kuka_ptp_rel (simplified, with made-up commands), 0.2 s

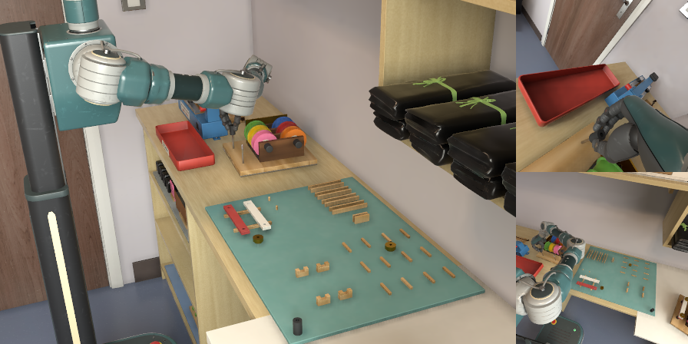R joints 73 -7 -89 59 106 -62 -61, 470 266 98, 0 2 -100, -45 89 2, 9, tips 14 34 124, 24 57 125, 6 59 126, -10 43 56, -22 42 51. Torso joints 710. Base. Camera -57 -1569 833, 28 86 -43, 94 -33 -4

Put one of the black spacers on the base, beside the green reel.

PTP_REL {A1 -1.23, A2 -0.44, A3 -0.20, A4 -1.22, A5 -0.50, A6 0.45, A7 -1.09}
GRIP(0.0)
